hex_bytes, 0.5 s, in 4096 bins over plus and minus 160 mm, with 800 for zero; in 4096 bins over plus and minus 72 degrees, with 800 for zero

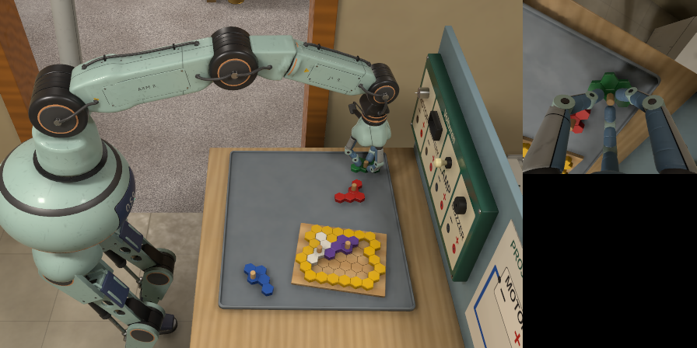R 265 1044 1040, 1 100 0, 100 0 -8, 21, tips 0 -19 147, 16 9 147, -16 10 146. Base. Camera 1898, 0 72 69, 100 1 0

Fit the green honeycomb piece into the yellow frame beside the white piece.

801802813800800800FFF80086A8017A57D07FD84A7D1802800800800
